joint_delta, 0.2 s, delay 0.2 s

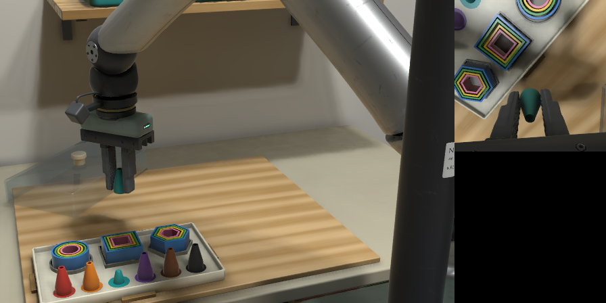R joints -56 35 -26 94 18 55 69, 473 336 116, 0 0 -100, 71 70 0, 23. Torso joints 515. Base. Camera -519 507 537, 88 -32 -35, -34 -94 0

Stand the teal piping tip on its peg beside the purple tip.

R385447489609496444582496
